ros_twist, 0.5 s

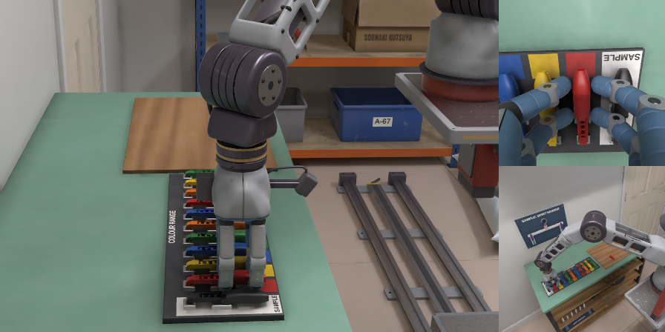R 732 511 28, 0 0 -100, 1 100 0, 19, tips 19 -18 147, 18 17 147, -18 16 146, -18 -17 146. Base. Camera 798 1325 511, -8 -92 -38, -100 8 2

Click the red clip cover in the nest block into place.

twist: {linear: {x: 0.002, y: -0.001, z: 0.020}, angular: {x: 0.00, y: 0.04, z: -0.02}}
gripper: {position: 0.020}
thumb: {thumb_x: 0.000, thumb_y: 0.000, thumb_z: 0.000}
index: {index_x: 0.000, index_y: 0.000, index_z: 0.000}
middle: {middle_x: 0.000, middle_y: 0.003, middle_z: 0.000}
ring: {ring_x: 0.000, ring_y: 0.000, ring_z: 0.000}
cmd_vel: {linear: {x: 0.000, y: 0.000}, angular: {z: 0.000}}
